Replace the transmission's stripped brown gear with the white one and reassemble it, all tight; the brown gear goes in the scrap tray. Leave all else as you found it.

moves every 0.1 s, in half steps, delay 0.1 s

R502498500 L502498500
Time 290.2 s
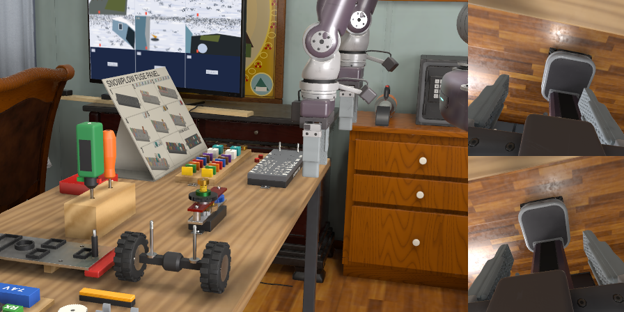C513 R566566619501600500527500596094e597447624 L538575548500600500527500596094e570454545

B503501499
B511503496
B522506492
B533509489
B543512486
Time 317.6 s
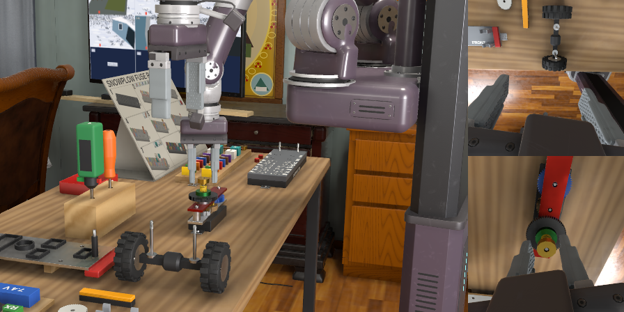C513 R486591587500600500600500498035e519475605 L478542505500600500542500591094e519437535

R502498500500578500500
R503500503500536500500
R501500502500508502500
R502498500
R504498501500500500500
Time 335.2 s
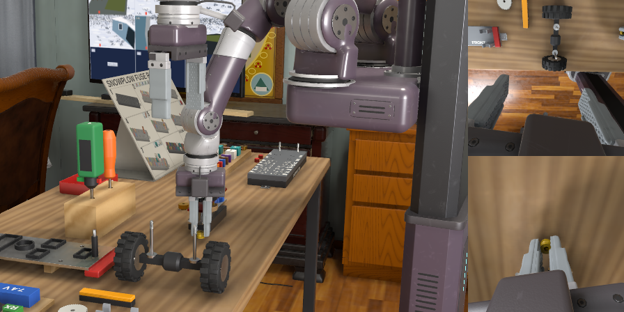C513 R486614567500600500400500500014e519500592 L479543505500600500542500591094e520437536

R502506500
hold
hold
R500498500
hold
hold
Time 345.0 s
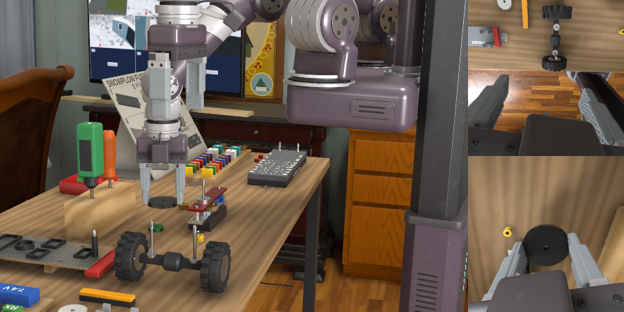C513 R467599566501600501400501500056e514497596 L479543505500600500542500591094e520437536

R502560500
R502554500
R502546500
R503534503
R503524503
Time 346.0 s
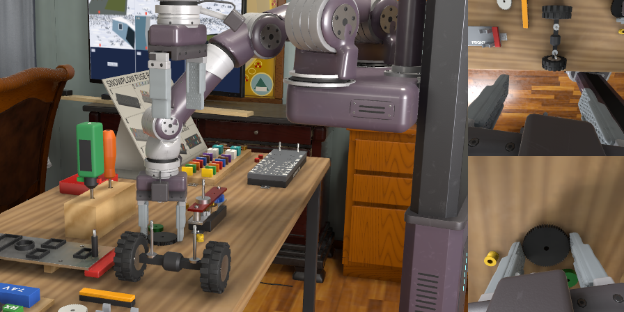C513 R467616566500600500400500501073e513516595 L479543505500600500542500591094e519437536

hold
R501496502
R501474502
R502444500
R504418501
R507400506500500500493
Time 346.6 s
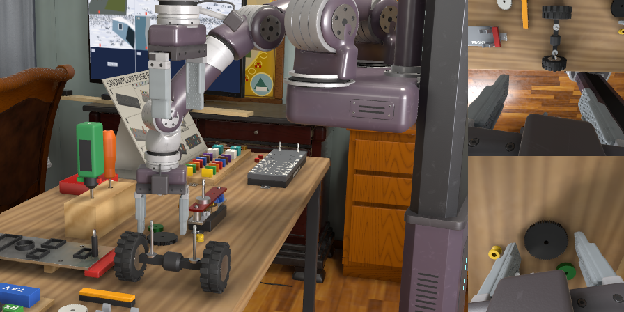C513 R467610566500600500400500501073e513510595 L478543505500600500542500591094e519437536

R521402523
R541416545500500498489
R559438563
R568462576502500499494
R565488573
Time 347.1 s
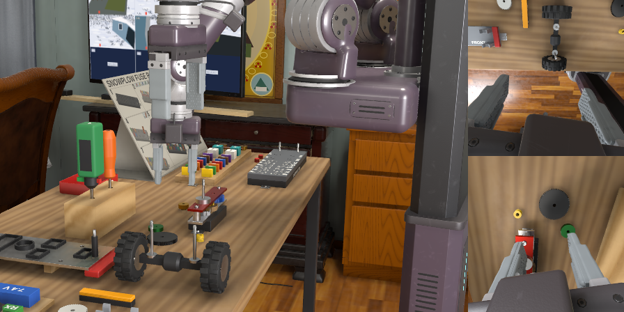C513 R475588574499600499400499501056e518481600 L479543505500600500542500591094e519437536

R556512560
R534538537
R513556513
R503560505
R501554502
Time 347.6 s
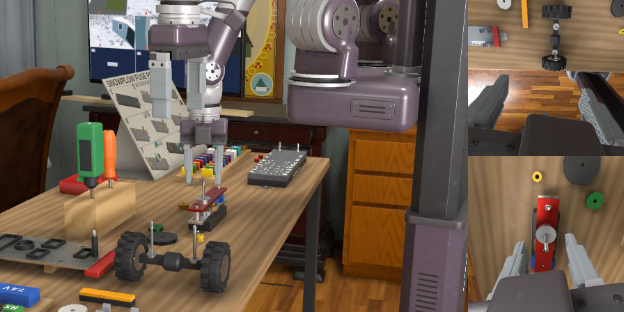C513 R486594587500600500400500501050e520478605 L479542505500600500542500591094e519437535

R503534503
hold
R502500500
hold
R502498500500500500460
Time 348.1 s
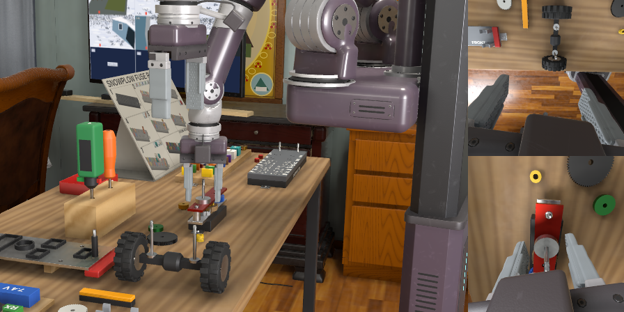C513 R486602587500600501400500501050e517484604 L479542505500600500542500591094e519437536

R502498500500500500460
R501498502500500502468
hold
R502496500
R502474500
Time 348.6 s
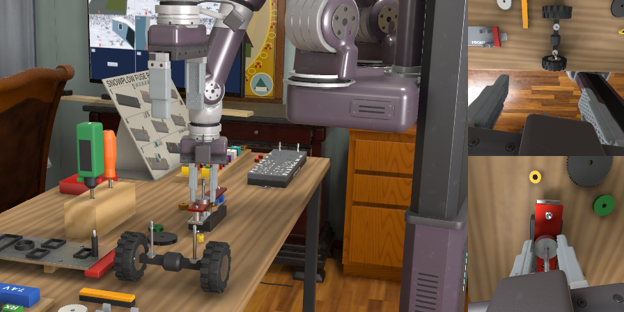C513 R486602587499600500400499501029e518484604 L479543505500600500542500591094e519437536

R502446500
R501426502
R500418502
R475440509500500498500
R444474518
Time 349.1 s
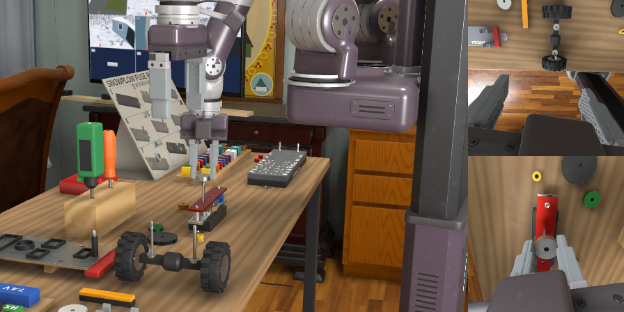C513 R486587587499600500400499501029e522472606 L479543505500600500542500591094e519437536

R421506522
R410528524
R423544523
R442552519
R464556512499500504500
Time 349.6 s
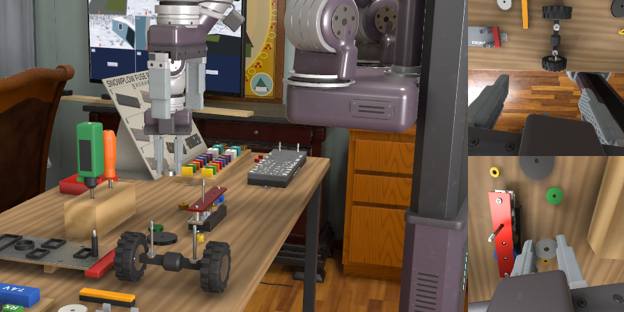C513 R466590593501600500400501501029e512483611 L478543505500600500542500591094e519437536

R484558507
R494558501
R500560500
R502556500
R502548500
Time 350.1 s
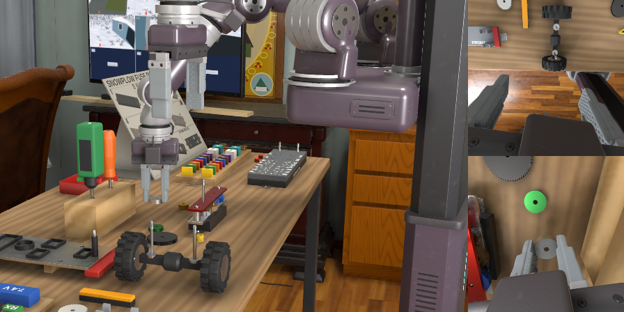C513 R461606594500600500400500501029e507500611 L479543505500600500542500591094e519437536

R504536501
R504528501
R502516500
hold
hold
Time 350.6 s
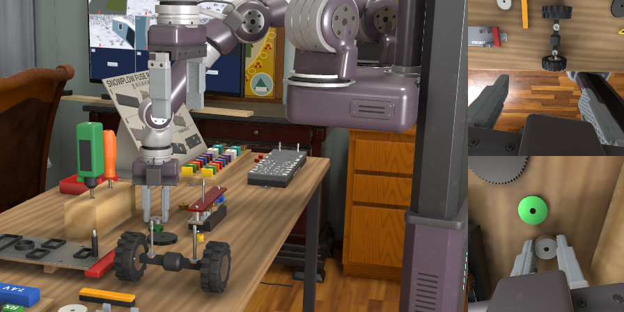C513 R461616594500600500400500501029e507509611 L479543505500600500542500591094e519437536

R504500501500500500517
hold
hold
hold
R502496500 L501498502
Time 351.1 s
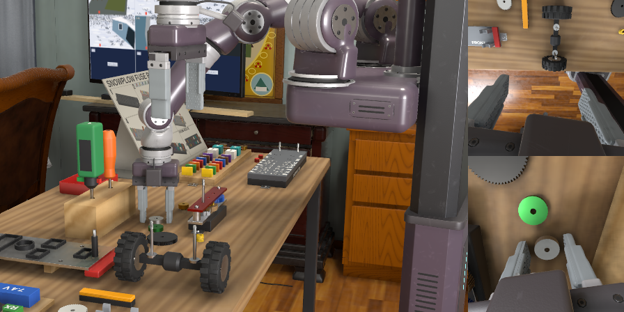C513 R461616594500600500400500501046e507509611 L478543505500600500542500591094e519437536

R502476500 L489502522
R502448500 L470506548500498500494
R502422500 L454510571500496500500
R502402500 L445512586500494500497
R501394502 L442514591500494500500
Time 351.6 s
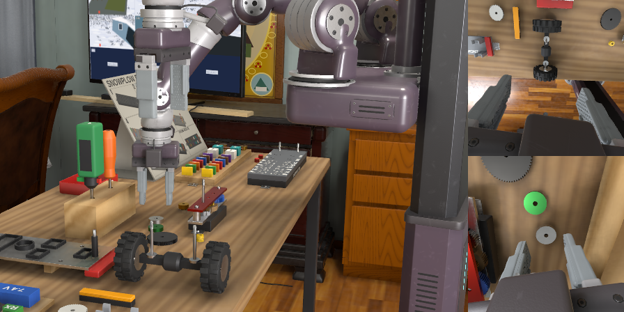C513 R461603594499600500400499501046e507499611 L470545517500600500540500592085e516437538

R503394503 L439514593501494502497
R514408520 L439514593501494502500
R528428546 L442514591501496502497
R541456569 L441514593501496502500
R550478586 L439512594501494502496
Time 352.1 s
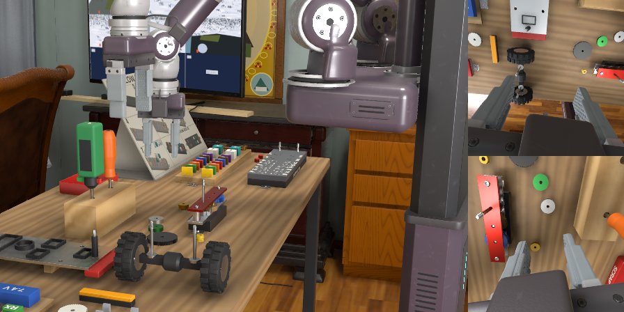C513 R464580601499600500400499501046e513477615 L454549542501600499536501593079e504441546

R552488592 L439512594502494500500
R554492593 L439514593504494501497
R554492593 L440514591503494503500
R556490593 L440514589501494502500
R556490593 L448512580
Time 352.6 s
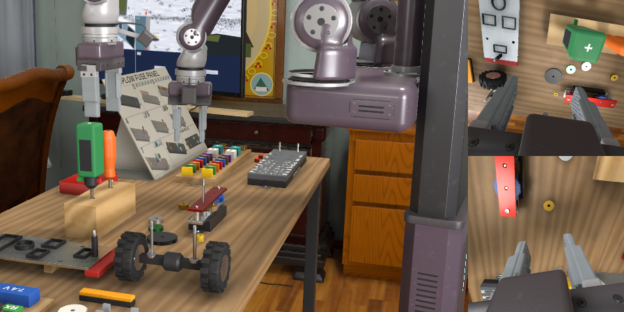C513 R480577628499600499400499501046e521462632 L435554570501600500529500596072e488452560

R556492593 L457508568501496502500
R556492593 L474504541
R554490593 L492500515501500502497
R554490593 L501498502501500502497
R555492591
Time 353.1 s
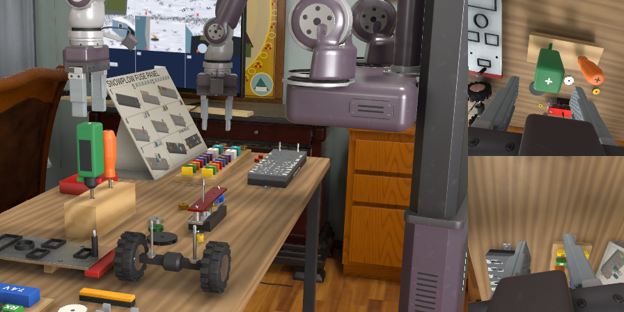C513 R494574653500600499400500501046e529456647 L429556580500600500528500596069e484457565

R549492581 L502498500500500500500
R538494566
R523496540
L502498499
hold
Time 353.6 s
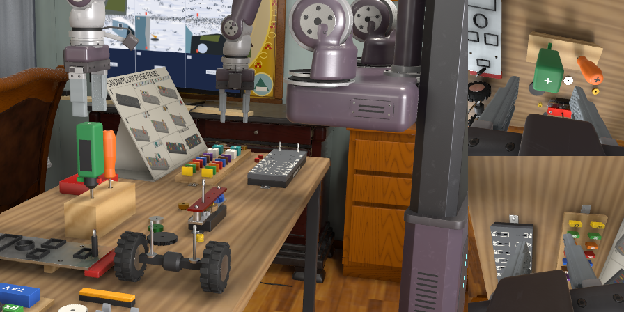C513 R502573667500600499400500501046e534455655 L429556580500600500528500596069e484457565

hold
hold
hold
L501520504500498500500
L500542508500496500500
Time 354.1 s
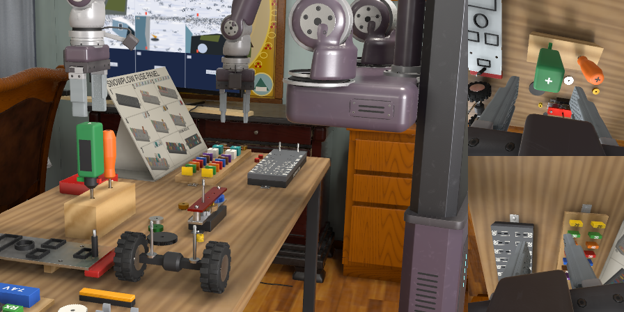C513 R502573667500600500400500501046e533455655 L429556580500600500528500596069e484457565

L501556506
L501560502
L502556500
L502546499
R504498501 L502524499
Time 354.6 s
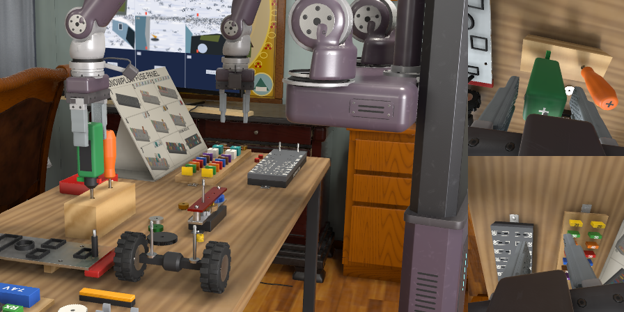C513 R502573667500600500400500501046e533455655 L429572581501600500526500597069e478465567

L504506499
hold
hold
hold
L500498500500500502460
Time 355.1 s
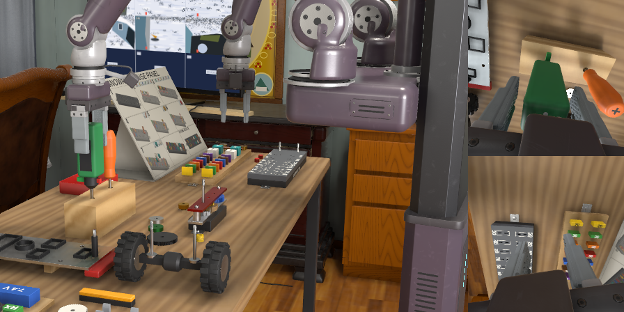C513 R502573667500600500400500501046e534455655 L429574581500600500526500597069e477467567

L502498500500500502460
L502498500500500500460
L502498499500500500490
L502484499500500500490
L502460499500500500490
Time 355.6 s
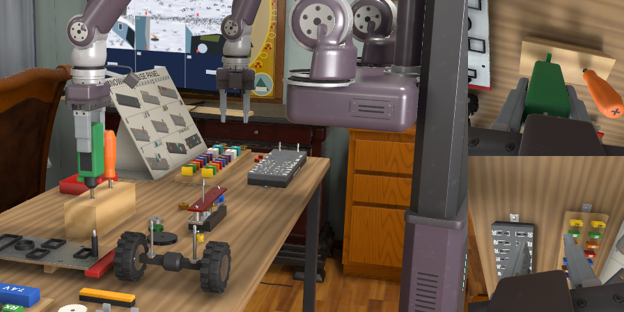C513 R502573667500600500400500501046e534455655 L429574581500600500526500597046e477467567

L502436500
L504422501
L504422501
L502432500
L502454499
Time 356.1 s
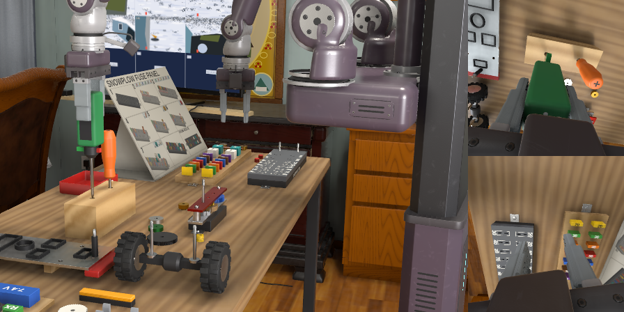C513 R502573667500600500400500501046e534454655 L429557581500600500526500597046e483458566

L500478500
hold
hold
hold
L506472499
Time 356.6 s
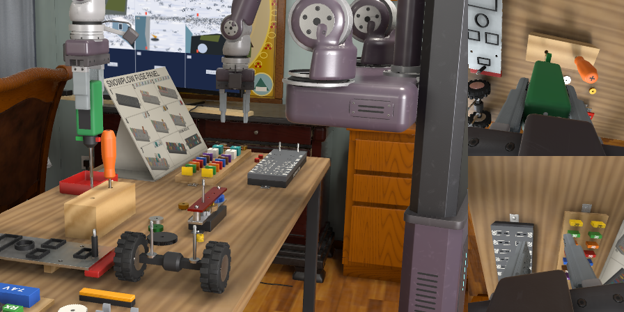C513 R502573667500600500400500501046e534455655 L429553581500600500526500597046e485455565

L515450499
L544448498
L573460495
L594476495
L602490495
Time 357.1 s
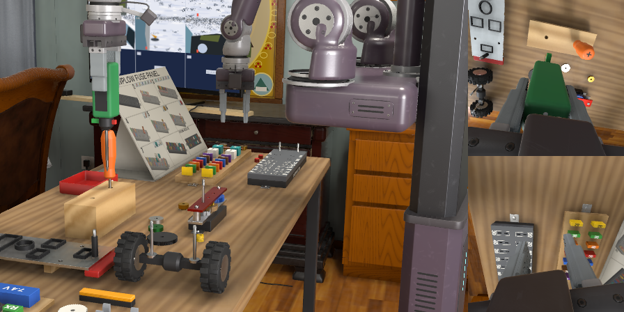C513 R502573667500600500400500501046e534454655 L443543580499600500526500597046e498444563

L604496496
L602498495
L602498495
L602500495
Re502500500 L596508494e549478491
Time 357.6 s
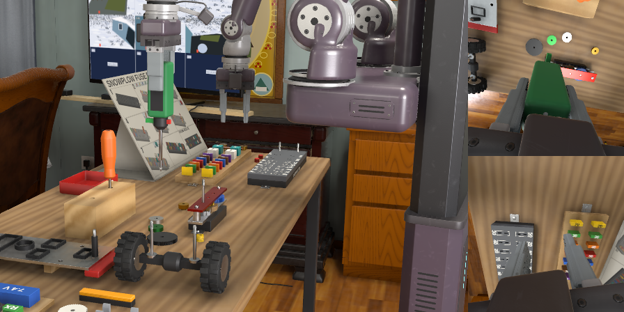C513 R502573667500600500400500501046e533455655 L467542578499600500526500597046e514438560

L585518495
L560532498500502498500
L535544498
L517546498
L506540499
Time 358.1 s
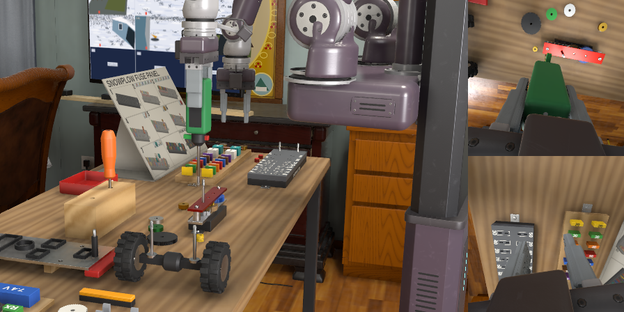C513 R503573667500600500400500501046e534455655 L484551577500600500527500596046e521436560

L502522499
hold
hold
hold
Re507506496 L497498505e504510499
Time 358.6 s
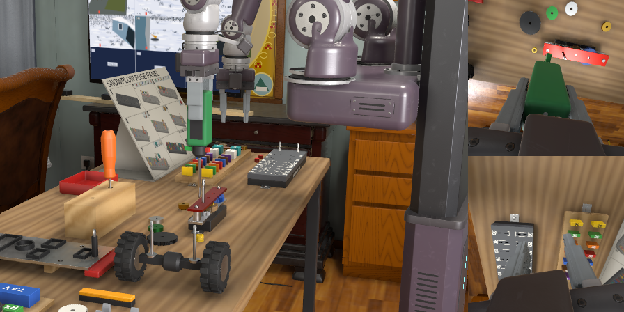C513 R502573667500600500400500501046e534455655 L484556577500600500527500596046e517438562

L492504508
L495510505
R502498499 L500512502
L502508500
L502500499
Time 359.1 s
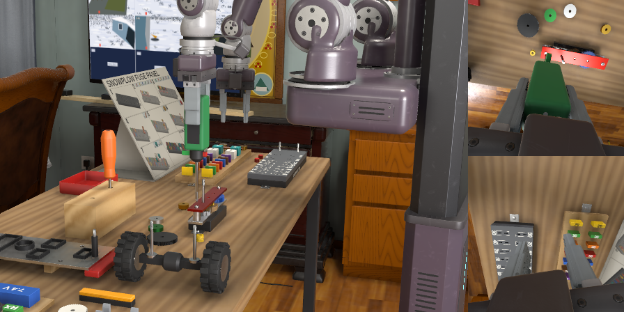C513 R502573667500600500400500501046e535455655 L483559578500600500527500596046e515441563

hold
hold
hold
L502500500
L502506500
L502508499
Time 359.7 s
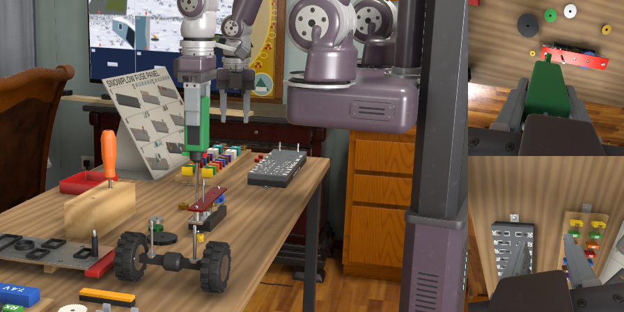C513 R502573667500600500400500501046e535455655 L483560578500600500527500596046e514441563

L502506499
L502504499
L502506500
hold
hold
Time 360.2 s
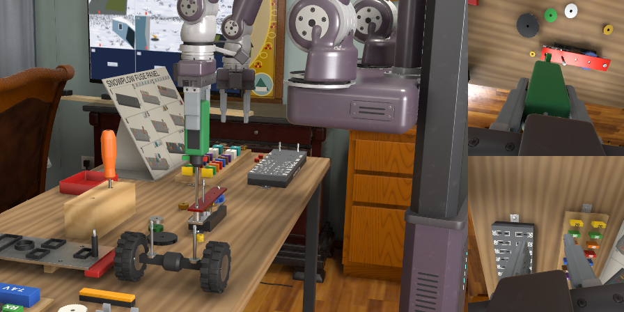C513 R503573667500600500400500501046e535455655 L483561578500600500527500596046e513442564

hold
L502508499
hold
L502506500
hold
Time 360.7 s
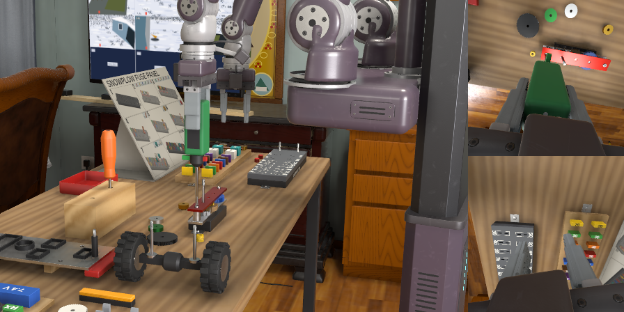C513 R503573667500600500400500501046e535455655 L483561578500600500527500596046e513442564

hold
hold
hold
hold
L502506499
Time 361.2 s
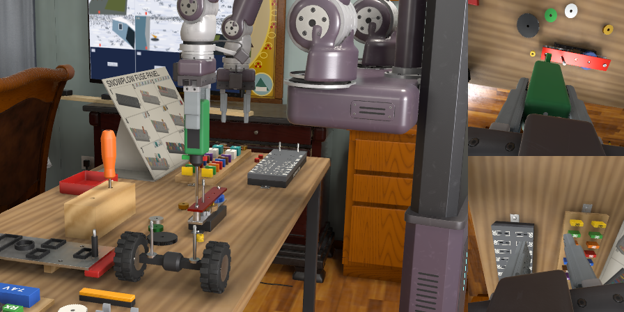C513 R503573667500600500400500501046e535455655 L483561578500600499527501596046e513442564

hold
hold
hold
hold
hold
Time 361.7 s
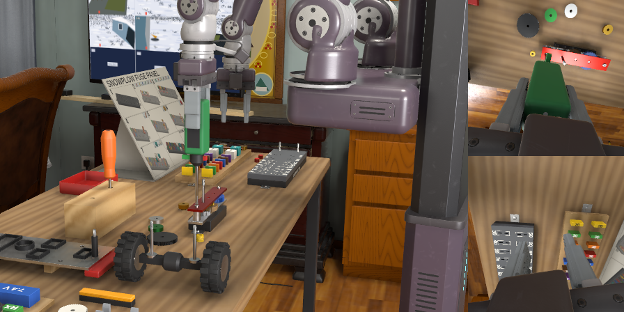C513 R503573667500600500400500501046e535455655 L483561578500600500527500596046e513442564

hold
L502506500
hold
hold
hold
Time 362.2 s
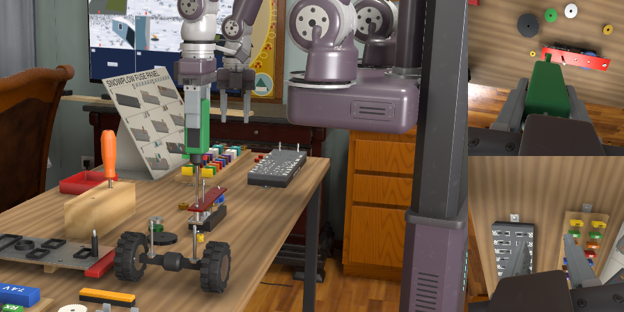C513 R503573667500600500400500501046e535455655 L483560578500600499527501596046e513442564

hold
hold
L502506499
hold
hold
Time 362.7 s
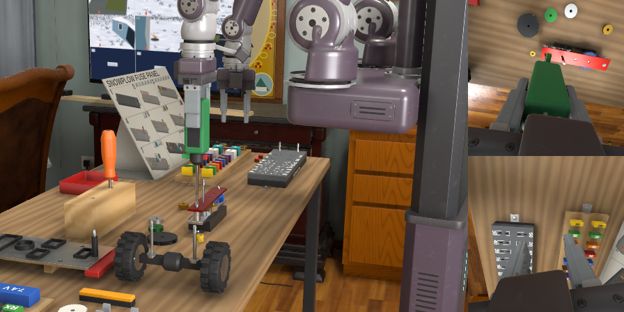C513 R503573667500600500400500501046e535455655 L483560578500600499527501596046e513442563

hold
hold
hold
hold
hold
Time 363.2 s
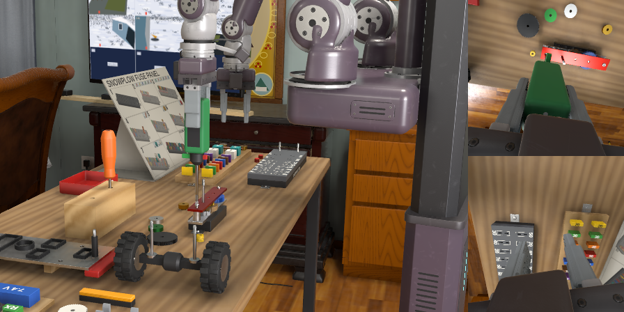C513 R503573667500600500400500501046e535455655 L483560578500600500527500596046e513441563

hold
hold
hold
hold
hold
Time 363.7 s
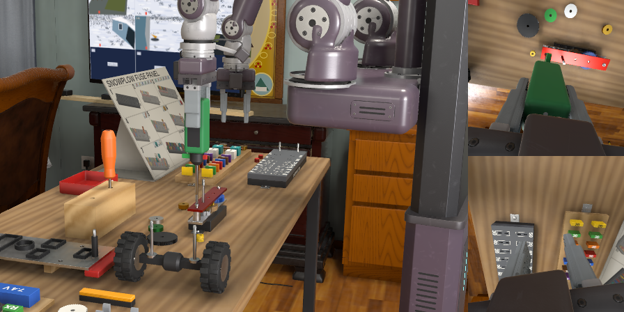C513 R503573667500600500400500501046e535455655 L483560578500600500527500596046e513441563

hold
hold
hold
hold
L502504499
